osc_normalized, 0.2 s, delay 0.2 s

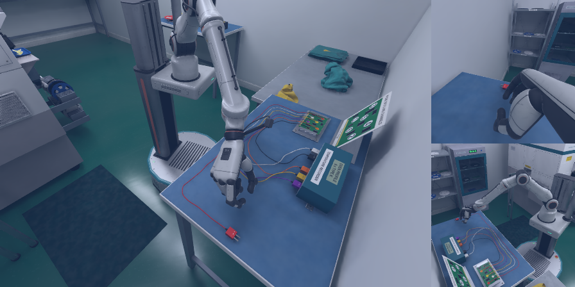R 613 -598 50, 53 -12 -84, -24 -97 -1, 14, tips 24 41 155, 24 92 156, 9 61 105, -14 57 94, -30 55 85. Base. Camera 628 -949 615, -25 67 -70, 92 39 3

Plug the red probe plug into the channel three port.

[-0.088, -0.197, -0.024, 0.000, 0.000, 0.000, 0.79, 0.000, 0.000, 0.000, 0.000, 0.000, 0.000, 0.000, 0.000, 0.000, 0.000, 0.000, 0.000, 0.000, 0.000, 0.000, 0.000, 0.000, 0.000]
